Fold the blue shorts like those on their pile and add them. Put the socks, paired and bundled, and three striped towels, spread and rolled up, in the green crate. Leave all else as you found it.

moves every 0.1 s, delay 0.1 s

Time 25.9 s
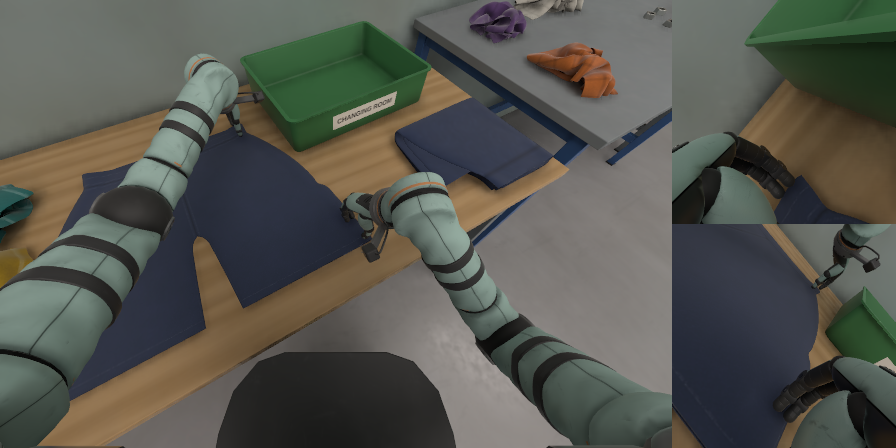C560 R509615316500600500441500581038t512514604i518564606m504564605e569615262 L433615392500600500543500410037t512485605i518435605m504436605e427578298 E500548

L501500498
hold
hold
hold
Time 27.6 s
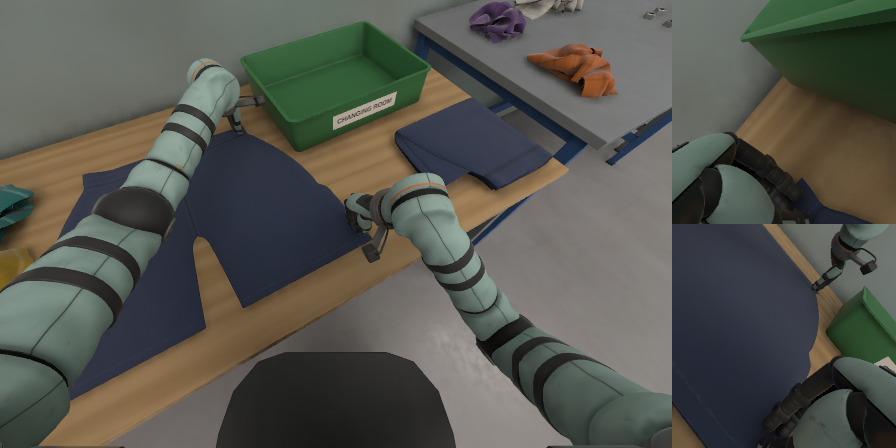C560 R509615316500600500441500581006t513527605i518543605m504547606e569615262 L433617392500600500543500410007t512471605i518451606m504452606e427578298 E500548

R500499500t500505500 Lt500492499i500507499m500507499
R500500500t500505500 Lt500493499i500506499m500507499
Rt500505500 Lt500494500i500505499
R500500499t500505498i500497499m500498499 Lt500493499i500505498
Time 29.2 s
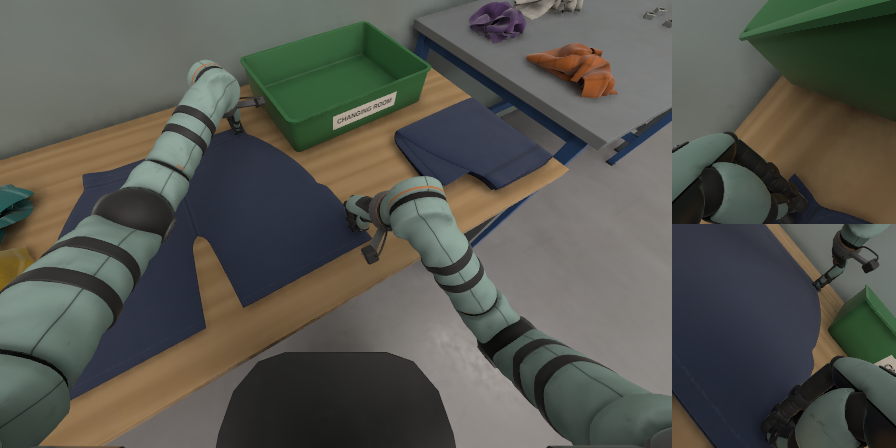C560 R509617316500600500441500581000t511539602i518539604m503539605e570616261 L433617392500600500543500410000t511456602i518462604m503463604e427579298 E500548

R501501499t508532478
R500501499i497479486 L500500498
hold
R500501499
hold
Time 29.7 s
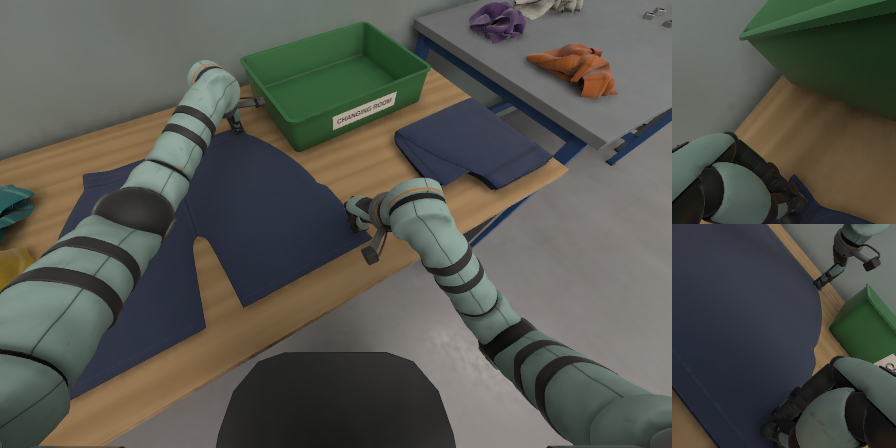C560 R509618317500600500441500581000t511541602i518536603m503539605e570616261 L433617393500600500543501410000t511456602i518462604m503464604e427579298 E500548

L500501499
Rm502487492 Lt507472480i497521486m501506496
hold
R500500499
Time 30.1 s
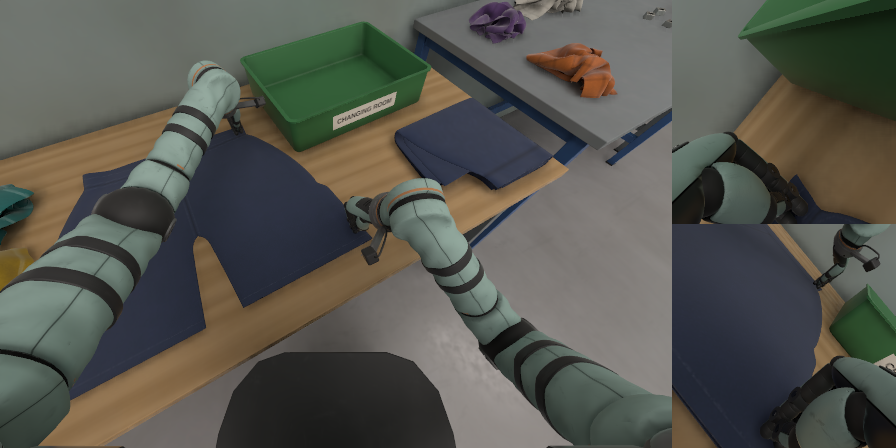C560 R509618317500600500441500581000t511541602i518536603m503539604e570616261 L433618393500600500543500410000t511453600i517465603m504468601e427578298 E500548

L501500498
Lt508473479
Li497521486
hold
Lt508474480
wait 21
R500495499 L500496499
R500491499500500499500 L500491499499500500500
R500493500 L500492499
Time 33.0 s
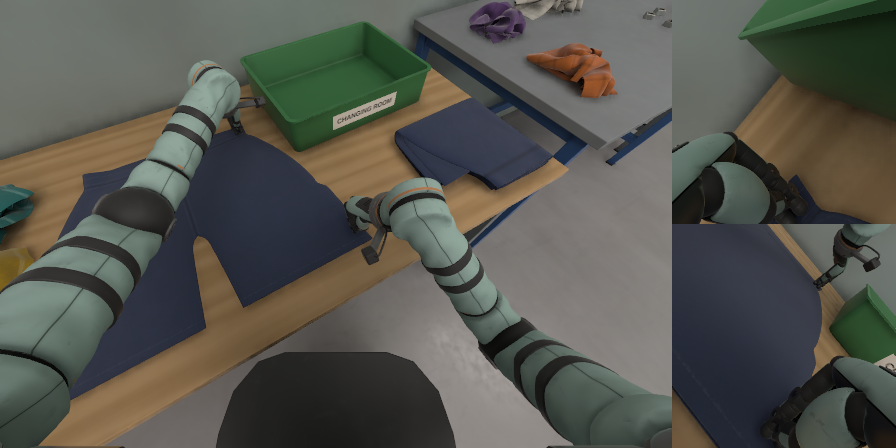C560 R509617316500600500441500581000t511541602i518536603m503539605e570616261 L433617393500600500543500410000t511451600i517464603m504468601e427578298 E500548

R500496499 L500495498
hold
hold
Rt505523486i498485491m501492495
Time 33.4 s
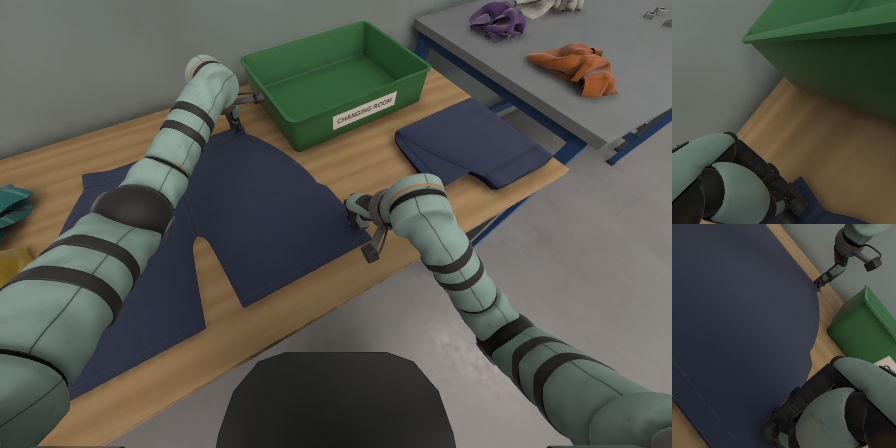C560 R509615316501600500441500581000t511541602i518536603m503539605e570615262 L433616392500600500543500410000t511451600i517464603m504468601e427578298 E500548

Rt503517490i499489494m501494496 Lt502511504i500494502m499491504
Rt502512493i500492496m500496497
Rt501510494i501494498m499497498 Lt501511505i501495502m499490504
Rt501499498i503503501m500504500 Lt501517505i501491502m499486504
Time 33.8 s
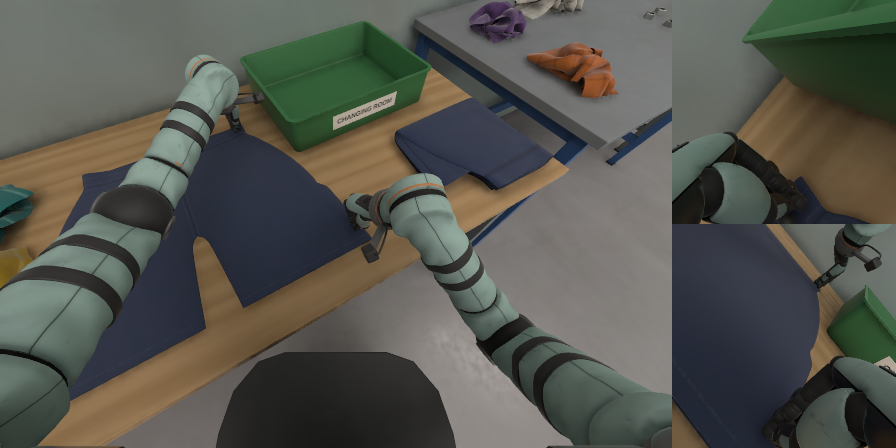C560 R509616316501600500441500581000t509540602i515537604m502541605e570615262 L433616392500600499543500410000t511454601i518460604m504467601e427578298 E500548

Rt501482501i504517504m499516502 Lt500527504i502481502m497475505
Rt499472502i502527504m500523502 Lt501530503i501475501m499469505
Ri503526503 Li500479501m498472506
Rt500485501i501519501m501512500 Lt499523502i499487500m500481503
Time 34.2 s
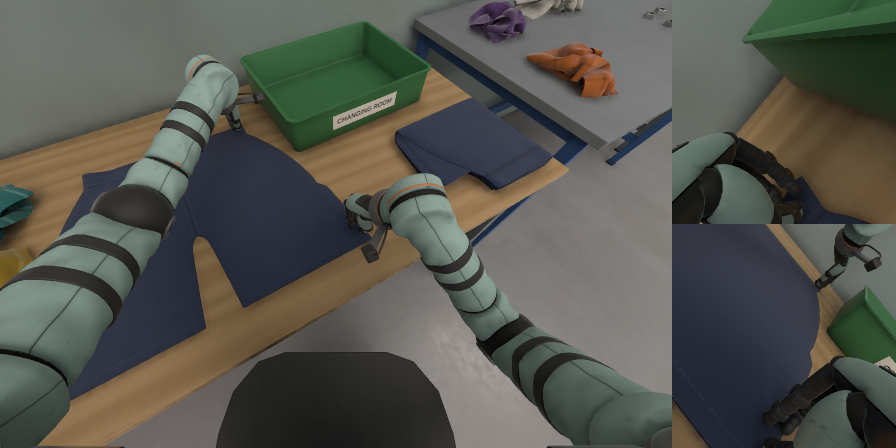C560 R509616316501600500441500581020t510523603i520552608m501557607e570615262 L433616392500600499543500410015t513472604i520442606m502446604e427578298 E500548

Rt501494500i500513499m501505499 Lt500509500i498497499m501494500
Ri498509498m501502499
Rt502500500
Rt501500501m501500500
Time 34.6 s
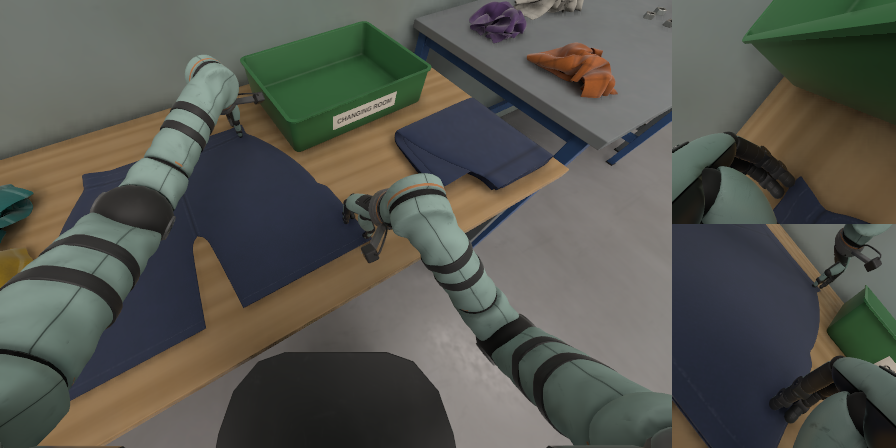C560 R509616316501600500441500581039t510513603i520565609m502565606e570615262 L433616392500600499543500410037t512485604i518436605m503435605e427578298 E500548

Ri499499498
Rt501500501
hold
Ri499499499
Rt501501501
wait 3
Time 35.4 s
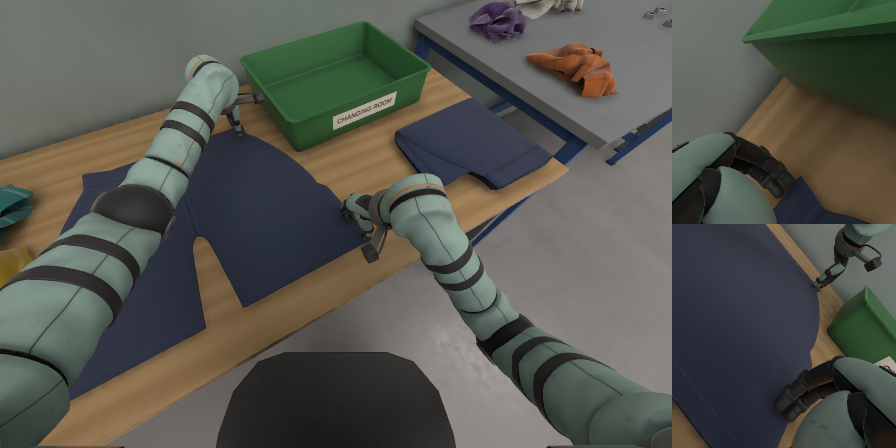C560 R509616316501600500441500581039t512514605i518565605m503565606e570615262 L433616392500600499543500410038t512486604i517436605m503435605e427578298 E500548

hold
R500502499500500501500 L500502499
R500507500 L500507499
R500507500 L501507498501501499500
R500504499 L501505498
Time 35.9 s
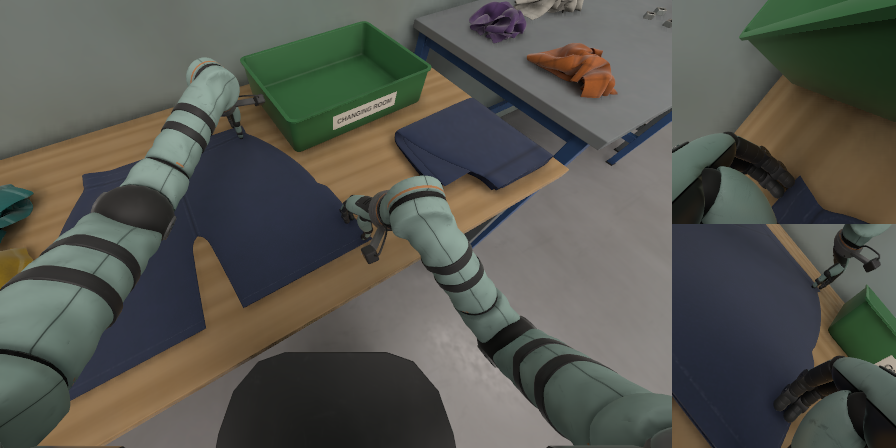C560 R509617316500600500441500581038t513514605i518565605m503565606e570616261 L432617393500600499543500410038t512486604i517436605m503435605e427578298 E500548

L500504499500500500500
R501503500m500500499 Lt501501500i501500500
Rt501499499 L500503499
R500502500 Lt501501500
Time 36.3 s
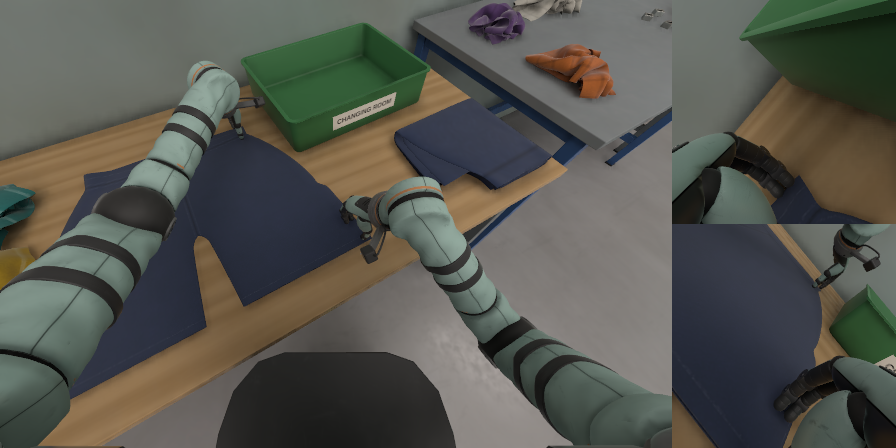C560 R509618317500600500441500581038t512515605i518565605m503565605e570616262 L432618393500600501542501409037t512485604i517436605m503435605e427578299 E500548

R500501500 L501502499
L501501499t501501501
Rt501500501i500500501m500500501
Lt501501501m500501501
Li500499501
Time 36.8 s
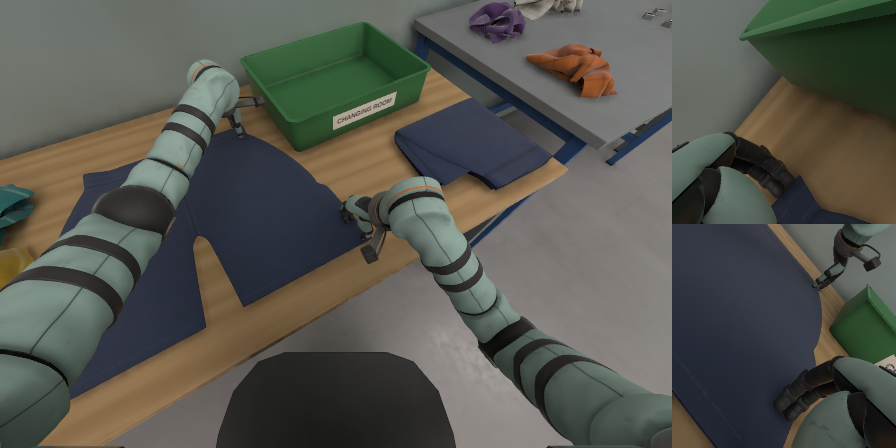C560 R509617317500600500441500581039t512513604i518564605m503565605e570616261 L433617393500600500542500409038t512486605i518436605m503435605e427578299 E500548

Lt501502500
Rt501501500i500498500m500498500 Lt501499500i500500501m500502500
Rt500505500i500494500m500495500 Lt500494500i500506500m500506500
Rm500495500 Lt500495500i500507500
Ri500493500m500495500 Lt500494499i500508499m500506499
Rt500505500i500492499m500495500 L500501498t500493499i500507499m500506499
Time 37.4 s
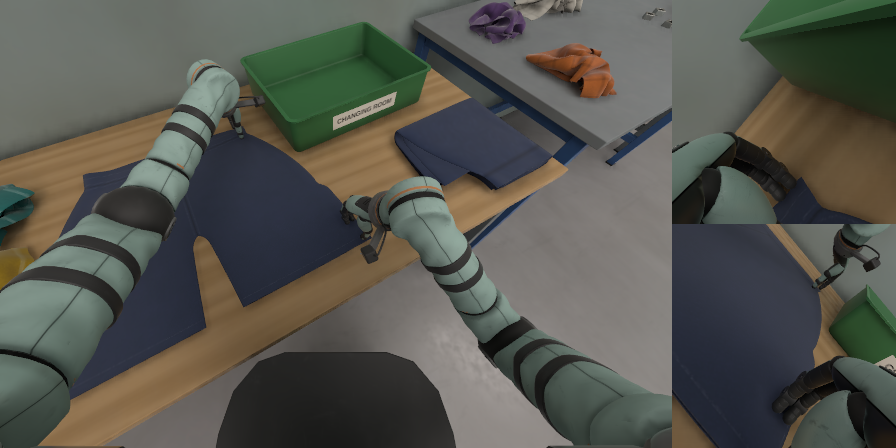C560 R509617317500600500441500581035t513515605i518562606m503562605e570616261 L433617393500600501542501409034t512484605i518438606m503438606e427578299 E500548

Rt500505500i500492499m500495500 Li500507500m500506500
Rt500505500i500492499m500494500 L500501499i500505500m500505500
Rt500505500i500493500m500494500 Lt500499500i500505500m500505500
Rt500506500i500493500m500494500 Li500506500m500506500
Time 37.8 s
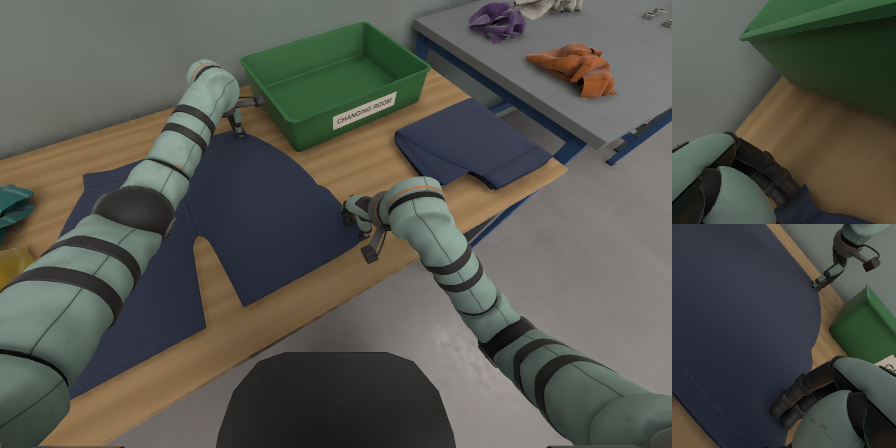C560 R509617317500600500441500581027t512518605i518557606m503557606e570616261 L433617393500600500542500409024t512482605i518446606m503445606e427578298 E500548

Rt500506500i500493500m500494500 Li500506500m500506500
Rt500506500i500496499m500494500 Li500506500m500506500
Rt500507500m500494500 Li500507500m500506500
Rt500507499m500493499 Li500507499m500506499
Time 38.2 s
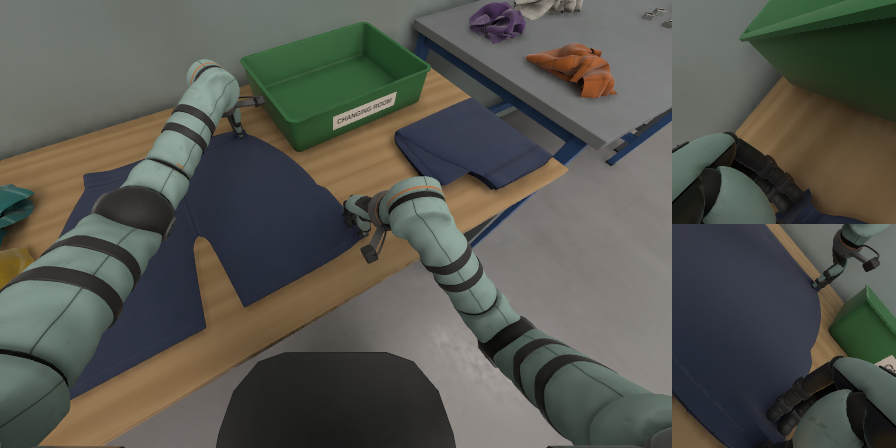C560 R509617317499600500441500581016t512523605i518553607m503550606e570616261 L433617393500600501542500409018t512482605i518452606m503451606e427578298 E500548

R501502499t501505499i500496499m500496498 Li500507498m500507499
R501502499t502515495i499490497m500493496 Li500506498m500507499
Rt503524491i499484494m501489495
Rt503528487i499483492m501488494 Lt501489498i499502499m500502498
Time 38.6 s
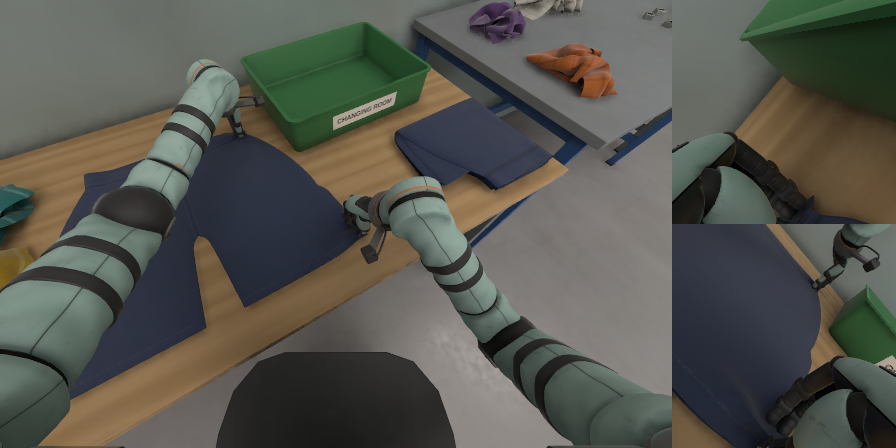C560 R509617317500600500441500581009t513527605i518548605m503549606e570616261 L433617393500600501542500409011t512483605i518460605m503458606e427578298 E500548

Rt502522489 Lt502478495i498508497m501505497
Ri499486494 Lt503469490i498514493m501508495
R501501499 Lt503470489i498515492
Lt503472489i499515492m500509495
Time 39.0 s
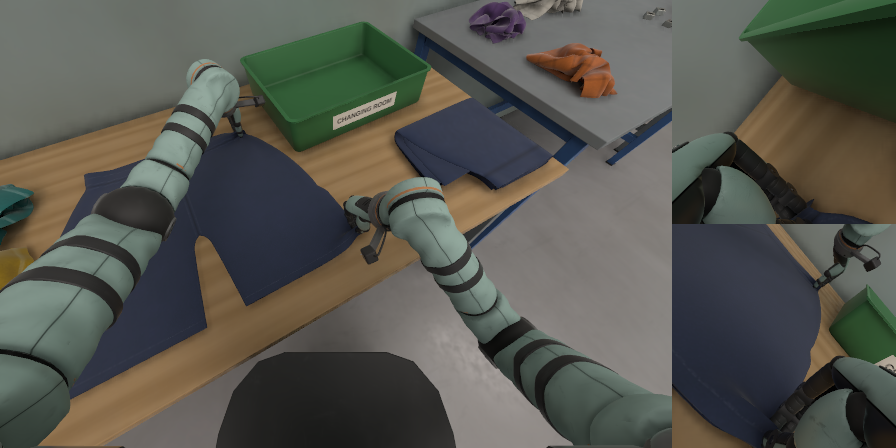C560 R509617317500600500441500581000t512533603i516545604m504545604e570616261 L433617393500600500542500409003t512477604i516462604m504460605e427578298 E500548

R500502499t502521490m500492497
Ri494488494 Lt503472489m499509496
Lt504471489i497516491m501509496
Rt502521490
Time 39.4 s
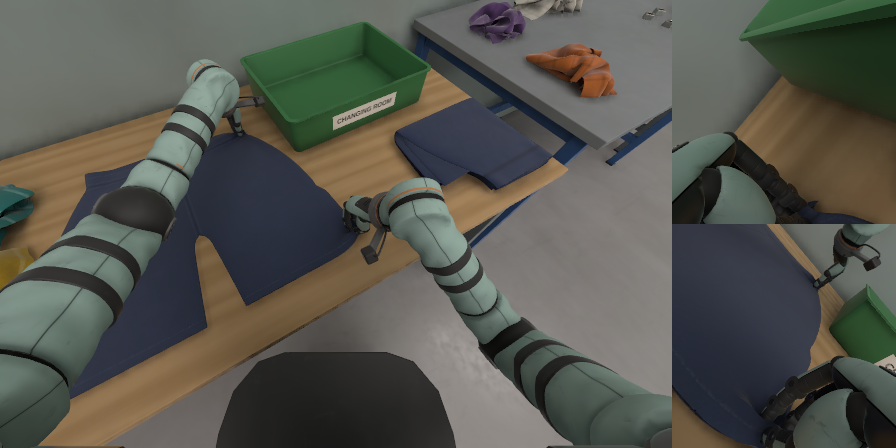C560 R509618317500600500441500581000t514534603i523543604m503543604e570616261 L433617393500600500542500409001t512476604i517463604m504462604e427578298 E500548

Rm501493497 L500502499t504470488m501509495
hold
Lt504469488i497515491
Rt502522490i493488494 L500501499
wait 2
R500501499i493487494m501492496 L500502499
hold
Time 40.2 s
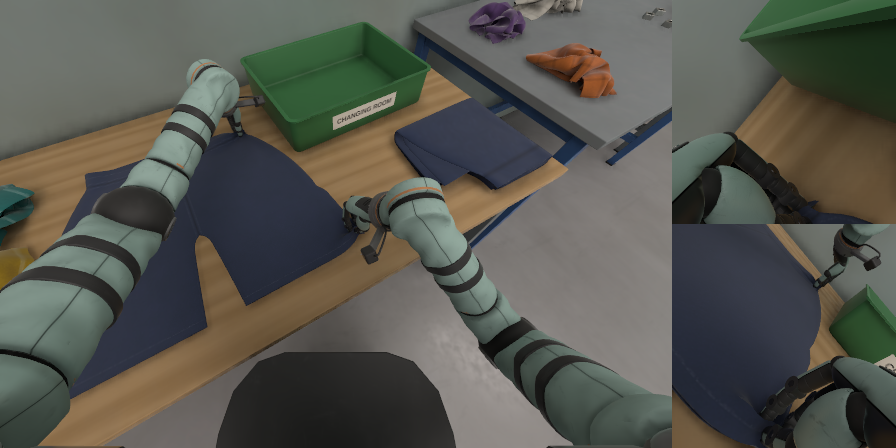C560 R509618317499600500441500581000t514535603i523543604m503542605e570616261 L433617393500600500542500409000t512476605i518463604m503462605e427578299 E500548

Ri494486493
Ri497483492
Rt504522489
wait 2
R499495499 L499499498
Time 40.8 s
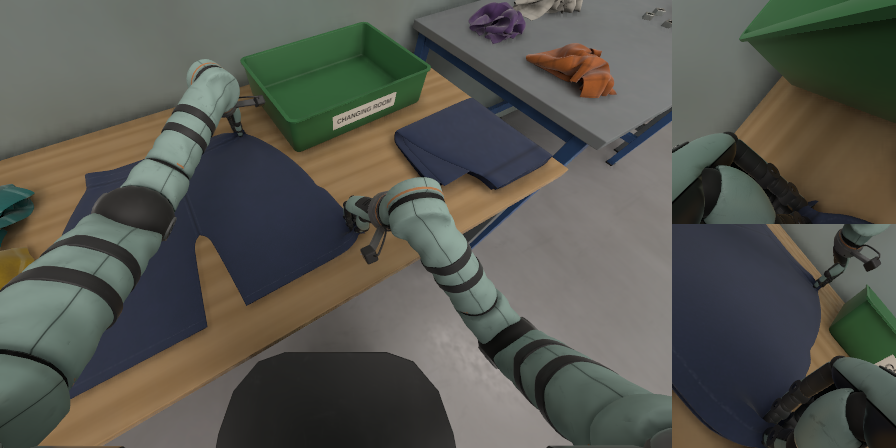C560 R509618317499600500441500581000t513535603i519545605m503543605e570616261 L433617393500600500542500409000t512475605i518463604m503462605e427578299 E500548

R497488498 L499496498
R495479497 L499492498500499500500
R493473496m501491496 L498488497
R492471495e496486524 L498486496500499500500
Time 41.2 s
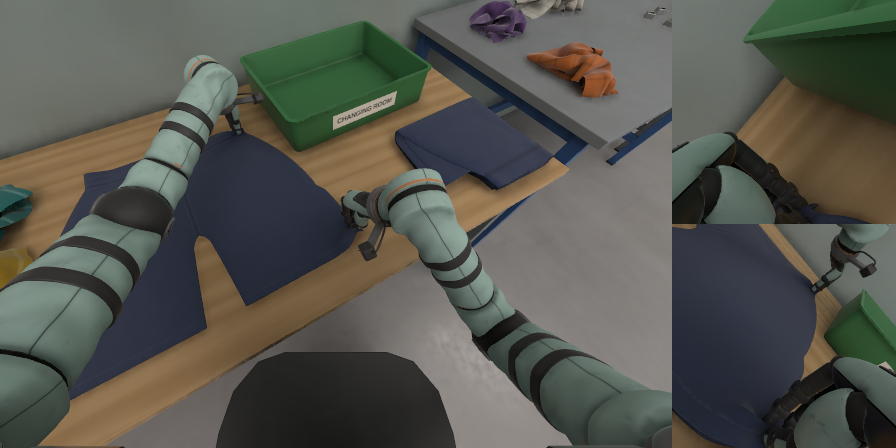C560 R507611316500600500441500581000t513535603i519545605m503542605e568615263 L432615392500600500543500410000t512475605i518462604m503462605e426578298 E500548

R491472494e499482528 L498486496
R490473494t503523489i497482492m502491495 L498487497
R489473494 L498488497
R488473493i497482491e498476529 L498488497500499500500
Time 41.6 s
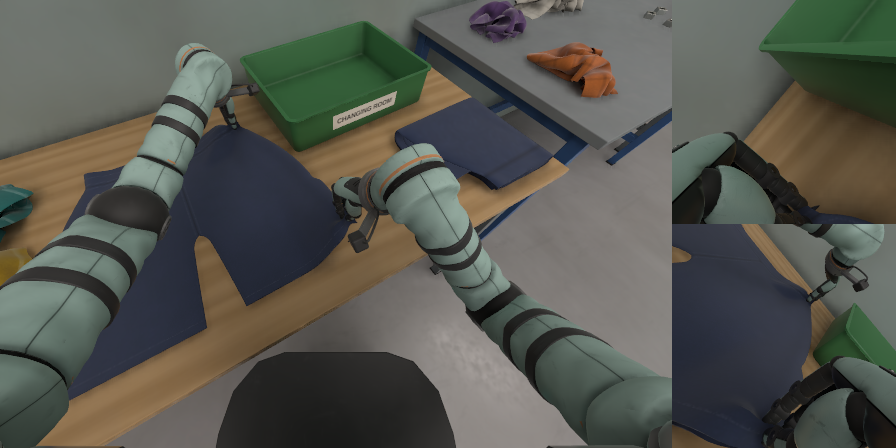C560 R503600314500600500441500581000t513535603i519545606m504542605e565609274 L431610391500600500544500410000t512475605i518462604m503462605e425578298 E500548

R486474492e509465536 L498488496
R486475491e511459536 L498488496500499500500
R486476491499500500500e507458532 L498488496500499500500
R484477490e498463526 L497489495
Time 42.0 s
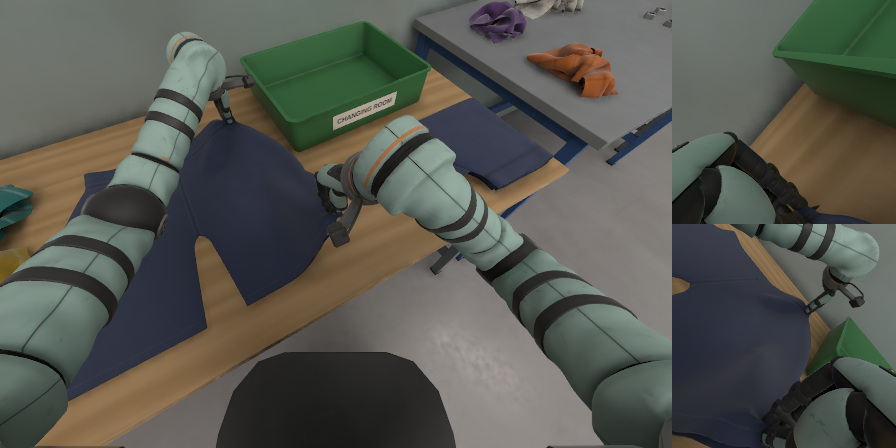C560 R497589311500600501441500581000t514535603i519545606m505542606e567595288 L430605390501600500545500411000t512475605i518462604m503462605e424577298 E500548

R483477490e491469521 L497489495500499500500
R482478489e491466519 L496490496
R481479489e490465517 L496490496
R481480489 L497489496500499500500
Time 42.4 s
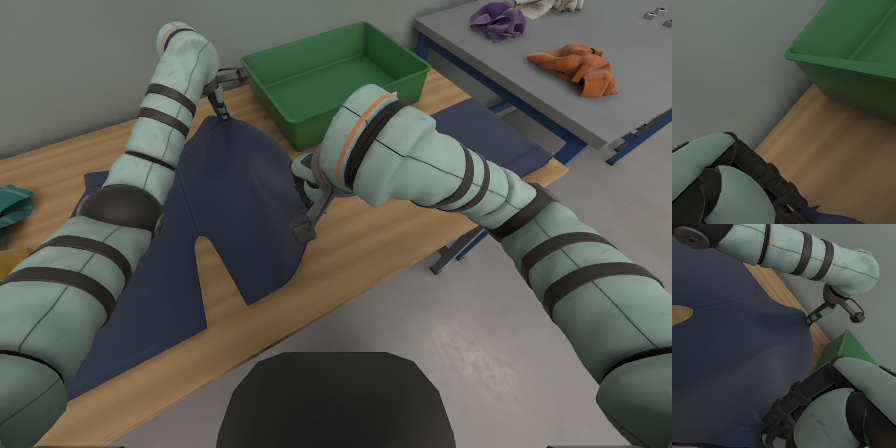C560 R489580307501600500441500581000t514535603i519545606m505542606e565578299 L428601389501600500546500411000t512475605i518462604m503462605e423577297 E500548

R480482488 L497490495
R480482487 L497491495
R481484488 L497492495500499501500
R484487490 L498493496
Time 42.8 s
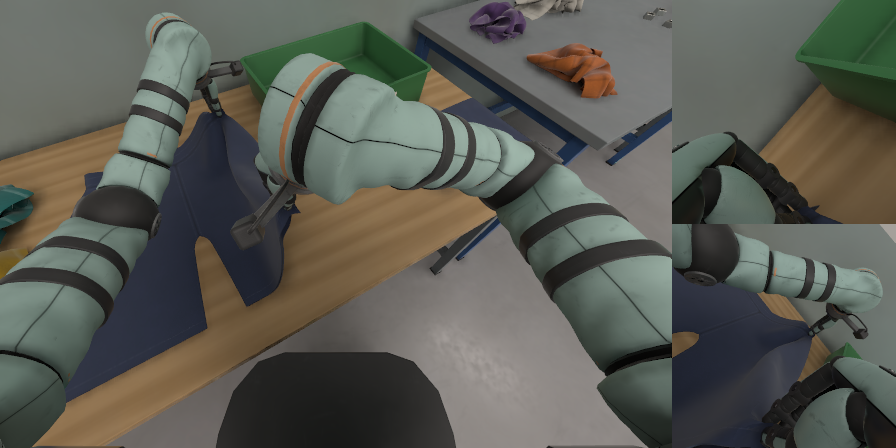C560 R480573302501600500441501581000t514535603i519545606m505542606e557564304 L427598388501600500547500412000t512475605i518462604m503462605e422577297 E500548

R489491492e487495501 L499494497
R496495495
R500497498
hold
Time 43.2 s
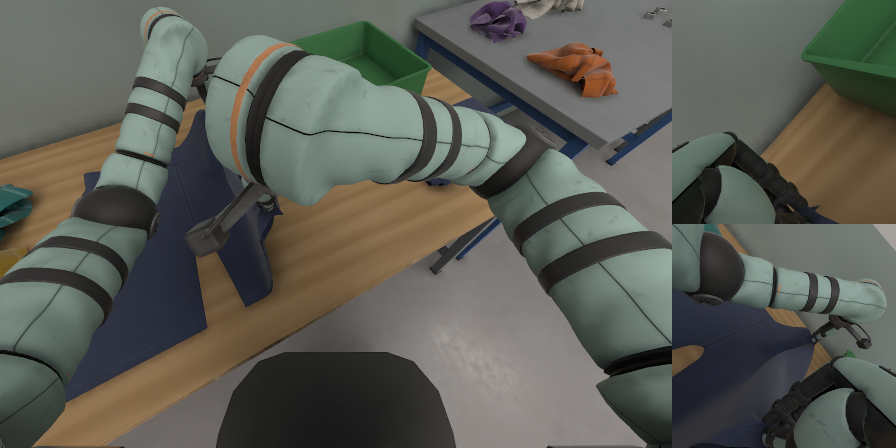C560 R476570300501600500441501581000t514535603i519545606m505542606e552558305 L426596387500600500548500412000t512475605i518462604m503462605e422577297 E500548

hold
hold
hold
hold
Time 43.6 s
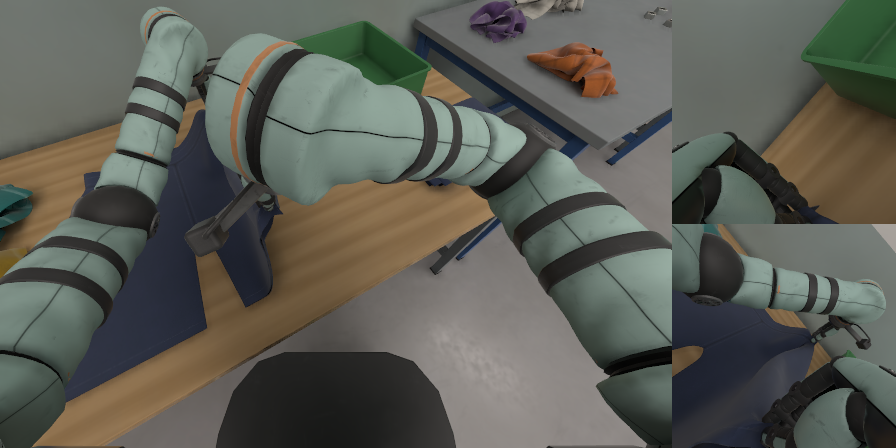C560 R476570300500600500441501581000t514535603i519545606m505542606e551558305 L426596387500600500548500412000t512475605i518462604m503462605e422577297 E500548

hold
R502498498
hold
hold
hold
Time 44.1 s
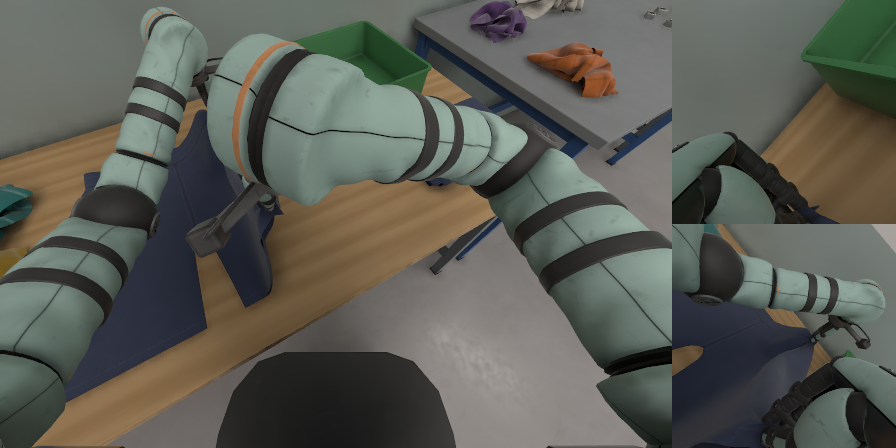C560 R476570299500600500441500581000t514535603i519545606m505542605e552558305 L426596387500600500548500412000t512475605i518462604m503462605e422577297 E500548

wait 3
B498503500
B493511500
B488522500
L496497496500500499500 B482531500
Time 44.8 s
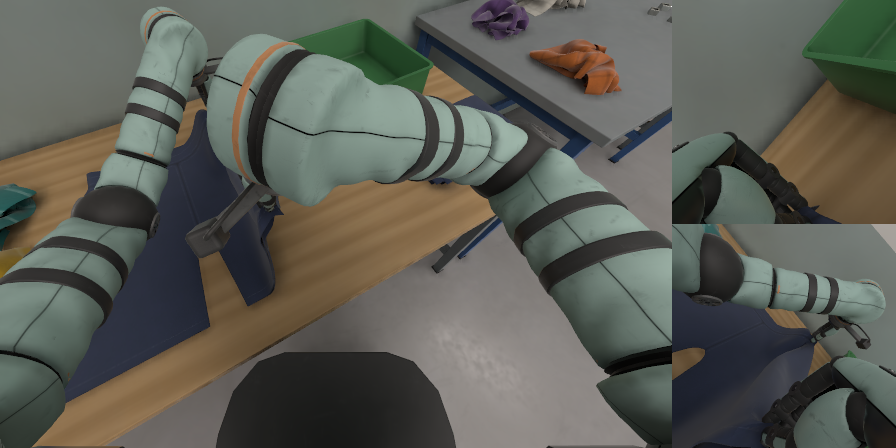C560 R475570299500600499441500581000t514535603i519545606m505542605e551558305 L425596386499600500548500412000t512475605i518462604m503462605e421577297 E500548

B477539500
B473546500
B470551499
B468554499
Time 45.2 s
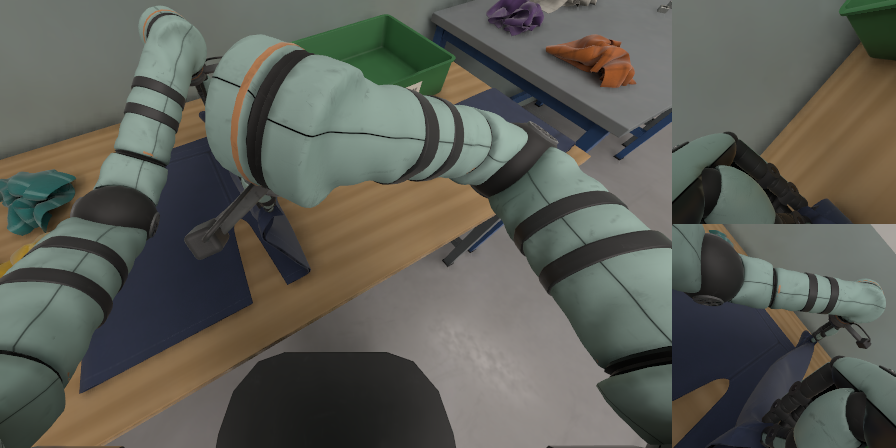C560 R476570299500600500441500581000t514535603i519545606m505542606e554558307 L426596387500600500548500412000t512475605i518462604m503462605e424577299 E500548

B467555500
B468555500
B470553500
B472548500
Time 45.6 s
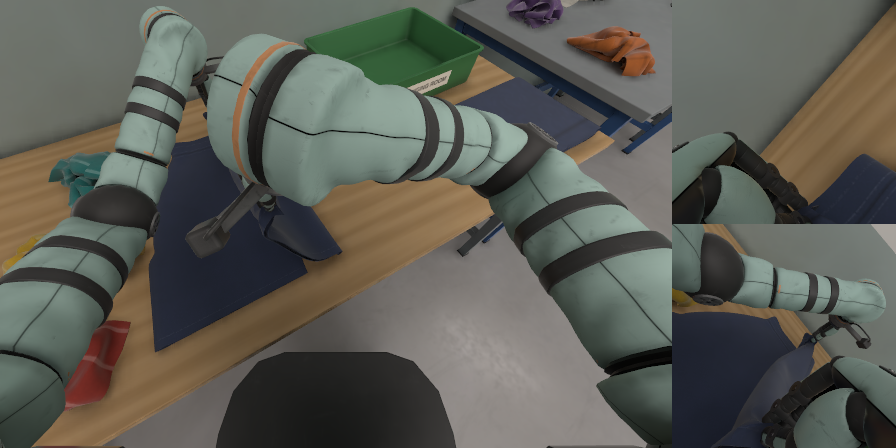C560 R476570300500600500441500581000t514535603i519545606m505542606e555558307 L426596387501600500547500412000t512475605i518462604m503462605e425577299 E500548

B475541500
B480533500
B486525500
B492515500
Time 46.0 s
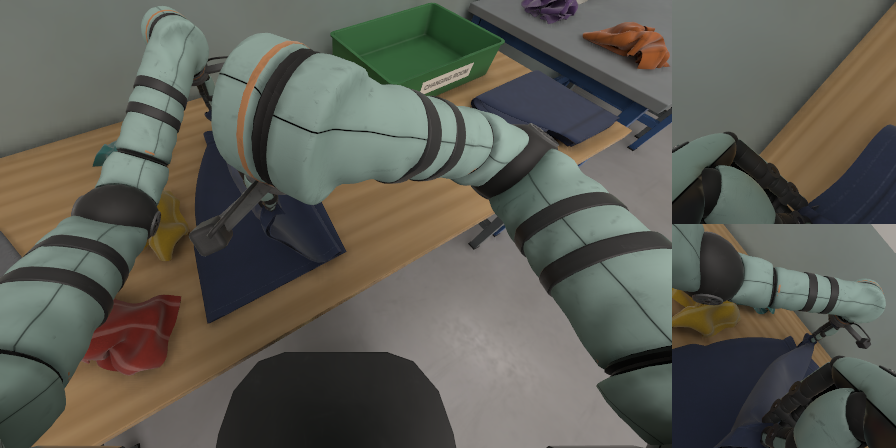C560 R477570300500600500441500581000t514535603i519545606m505542606e555559307 L427596387501600500547499412000t512475605i518462604m503462605e425577299 E500548

hold
hold
hold
hold
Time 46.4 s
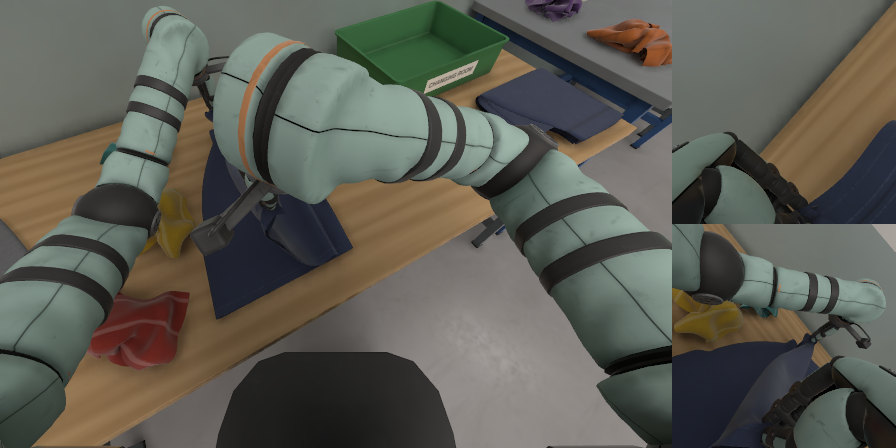C560 R476570300500600499441501581000t514535603i519545606m505542606e552559305 L427597387500600499547499412000t512475605i518462604m503462605e422577297 E500548

hold
hold
hold
hold
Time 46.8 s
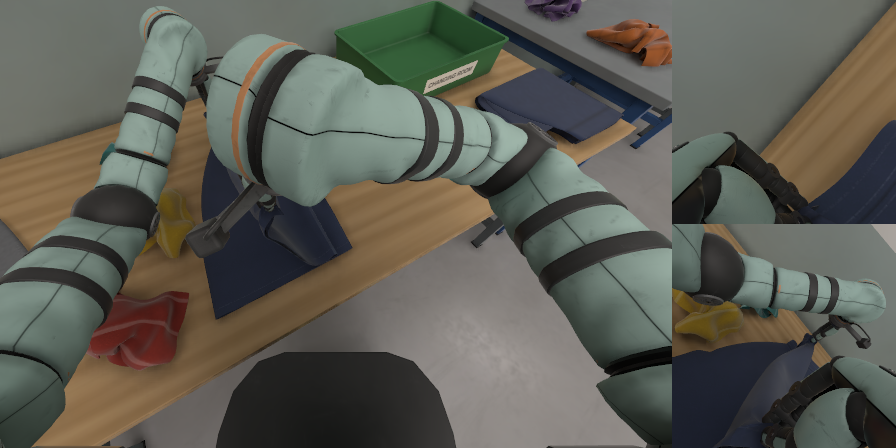C560 R476570299500600500441501581000t514535603i519545606m505542606e552558305 L426596387501600500548499412000t512475605i518462604m503462605e422577297 E500548

hold
hold
hold
hold
hold
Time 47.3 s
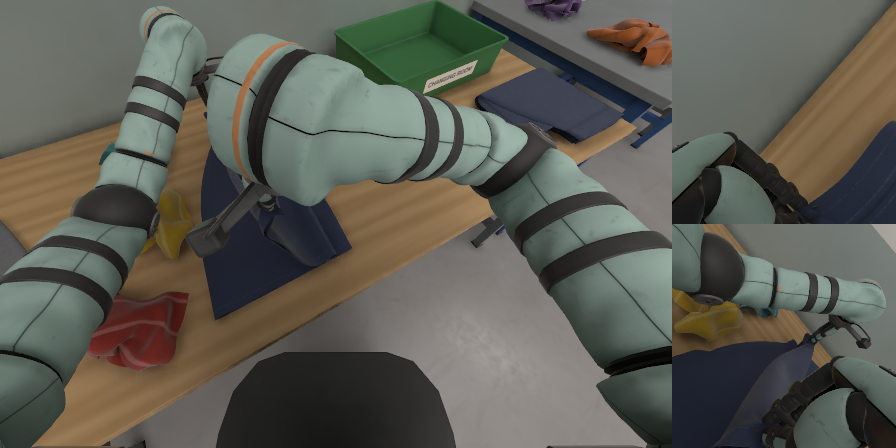C560 R476570299500600500441501581000t514535603i519545606m505542606e552558305 L426596387500600500547499412000t512475605i518462604m503462605e422577297 E500548

hold
R496502496 L500498498501500499500
R491507493500499500500 L499499498502499497500
R486511490500498500500 L498501498503499496500
R482515488e486512496 L498502497503499495500
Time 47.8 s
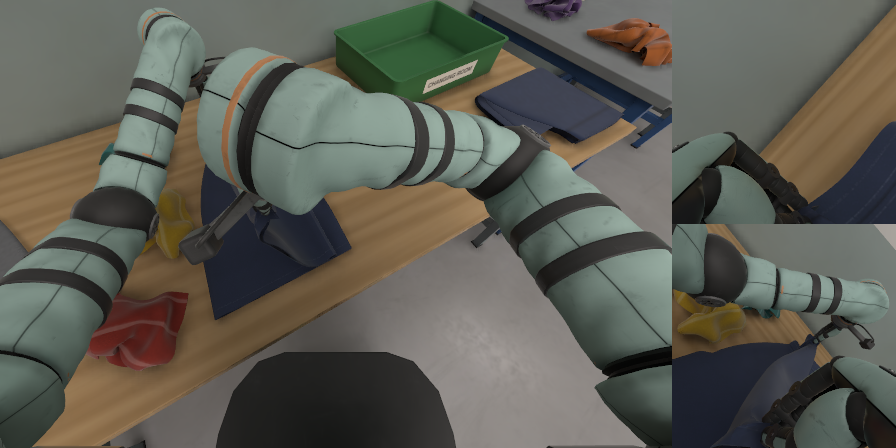C560 R474571298500600500440501580000t514535603i519545606m505542606e549559305 L426597387502600501548500412000t512475605i518462604m503462605e421578297 E500548

R482516487500498501500e489504497 L498503497503499494500
R483517488e492497499 L497503498504499494500
R483517488500498501500e492494500 L497503497504499494500
R484518488500497500500e490501498 L498505497503499494500
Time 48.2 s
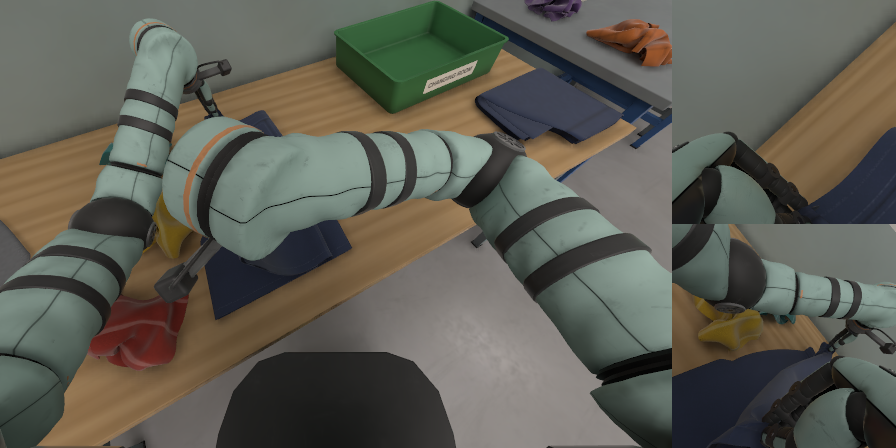C560 R466579294500600500439500579000t514535603i519545606m505542606e544560304 L425599387511599506549500413000t512475605i518462604m503462605e419581294 E500548

R485519489 L498506498503499494500
R485520490500498501500 L498506498504499494500
R486521490500498501500 L497507497504499494500
R487521490500498501500 L497506498504500493500
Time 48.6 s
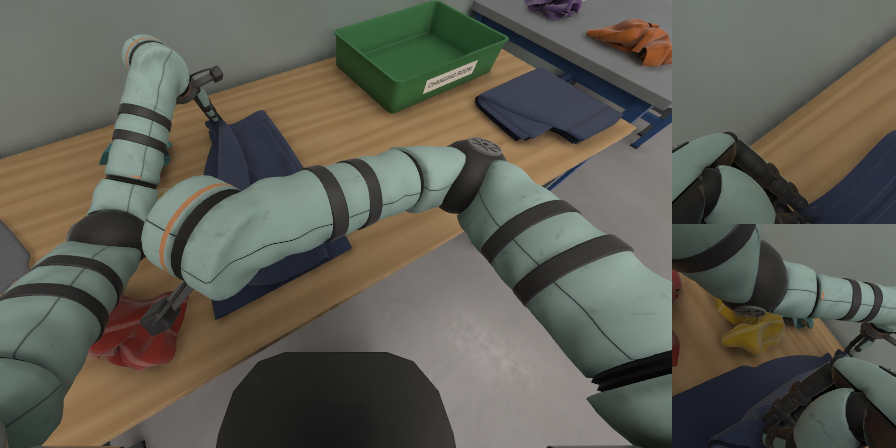C560 R458588289501600500436501577000t514535603i519545606m505542606e539563302 L424602386520597511550500414000t512475605i518462604m503462605e417585291 E500548

R488522491500497501500 L497508498504500493500
R489522491 L497509497505500493500
R490523491500498500500 L497509497505500493500
R490523491501497500500 L497510498504500493500
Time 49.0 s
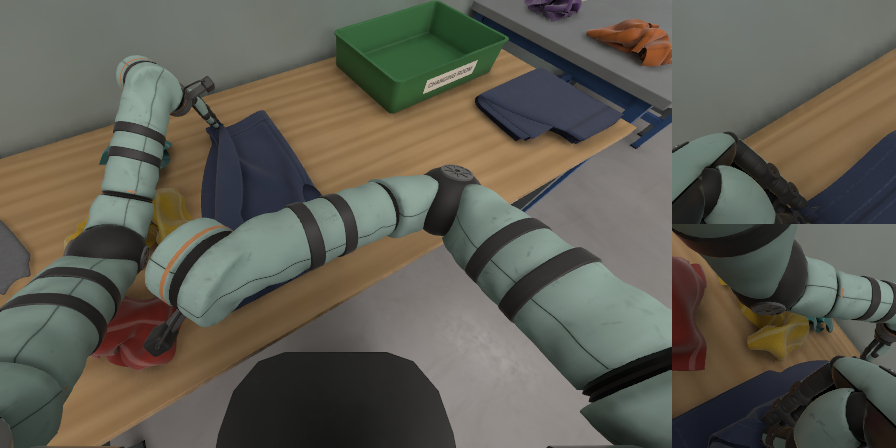C560 R452599286500600500433500575000t514535603i519545606m505542606e535570299 L422606386530594518551500414000t512475605i518462604m503462605e414589287 E500548

R490524492 L497511498504500493500
R492523493500498501500 L497511498504500493500
R494518494 L498508498504500495500
R497512495500499501500 L499505498503500496500
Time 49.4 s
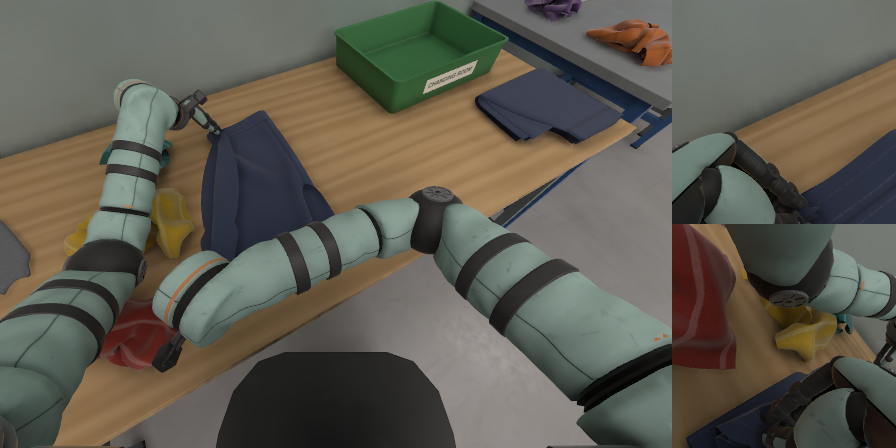C560 R448610283500600500431500572000t514535603i519545606m505542606e532576295 L421612386540589523550500414000t512475605i518462604m503462605e412593283 E500548

R499505497500499500500
hold
hold
R504492501 L502496500
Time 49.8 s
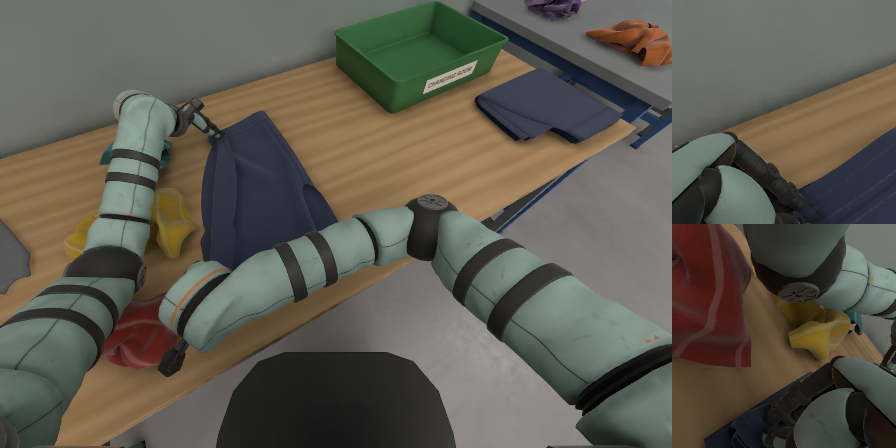C560 R446614282500600500430500571000t514535603i519545606m505542606e531578294 L420613386543587525550500414000t512475605i518462604m503462605e412594282 E500548

R508484503 L503493500501499499500
R512476505 L505489501
R514471507500501500500 L506486502501500499500
R515470508 L507486502501500498500
